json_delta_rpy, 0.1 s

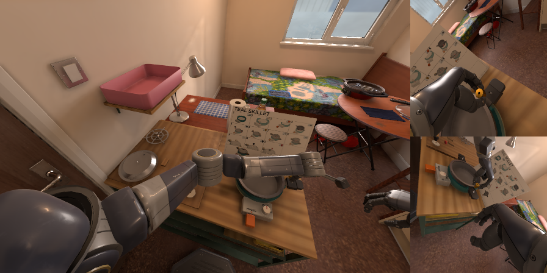R 415 -477 179, 0 0 -100, 65 76 0, 34, tips 15 22 124, 24 71 125, 6 71 125, -10 40 66, -21 39 60. L 528 -256 126, 0 0 -100, -94 35 0, 17, tips 15 -29 124, 24 -61 125, 5 -61 125, -10 -42 56, -22 -42 51. Base. Camera 112 21 674, 69 21 -69, 30 -96 0

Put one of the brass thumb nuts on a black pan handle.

{"left": {"position": {"x": -0.8, "y": -1.8, "z": -1.2}, "grip": 0.02}}
